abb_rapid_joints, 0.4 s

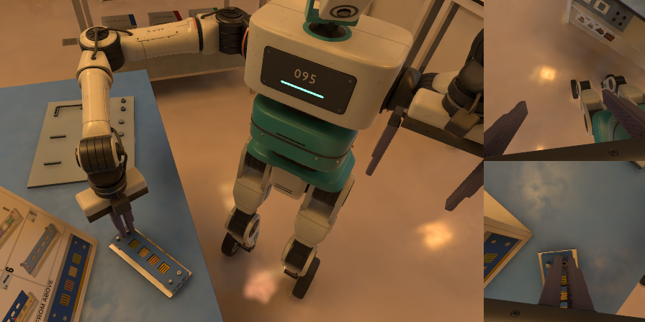R joints 87 44 -95 91 -92 83 -23, 505 -235 42, 0 0 -100, -94 34 0, 8. L joints -1 124 40 127 -41 94 -128, 263 264 315, 0 0 -100, 0 -100 0, 128. Torso joints 390. Base. Camera 737 162 745, -61 -30 -74, -51 86 7
T_ROB_R: MoveAbsJ [86.6,43.7,-94.8,90.6,-92.4,82.7,-22.8], vmax, fine, tool0;
T_ROB_R: g_MoveTo 8.4;
T_ROB_L: MoveAbsJ [-1.2,123.8,39.7,127.4,-40.8,94.0,-127.9], vmax, fine, tool0;
T_ROB_L: g_MoveTo 128.0;
Set_torso [390.3];
Set_base [0.0,0.0,0.0];

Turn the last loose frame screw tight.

T_ROB_R: MoveAbsJ [86.6,43.7,-94.7,90.7,-92.6,82.9,26.1], vmax, fine, tool0;
T_ROB_R: g_MoveTo 0.0;
T_ROB_L: MoveAbsJ [-1.2,123.9,39.8,127.3,-40.8,94.0,-127.8], vmax, fine, tool0;
